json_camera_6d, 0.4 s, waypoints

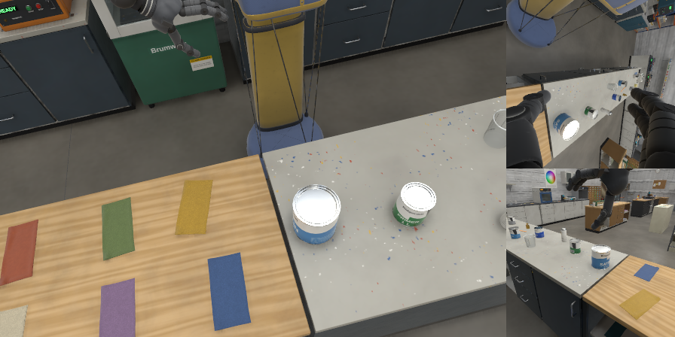R -144 -421 1096, 78 19 59, 59 -53 -61, 139, tips 0 -82 177, 15 80 178, -15 80 178. Camera 1210, -9 -56 -83
{"arm": {"position": [-0.144, -0.421, 1.096], "rotation": [-0.198, -0.827, 0.525, 0.589, -0.529, -0.611], "gripper": 0.139, "thumb": [0.000, -0.082, 0.177], "index": [0.015, 0.080, 0.178], "middle": [-0.015, 0.080, 0.178]}}

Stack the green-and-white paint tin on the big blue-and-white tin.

{"arm": {"position": [-0.143, -0.412, 1.129], "rotation": [-0.198, -0.869, 0.453, 0.517, -0.485, -0.705], "gripper": 0.140, "thumb": [0.000, -0.082, 0.177], "index": [0.015, 0.080, 0.178], "middle": [-0.015, 0.080, 0.178]}}
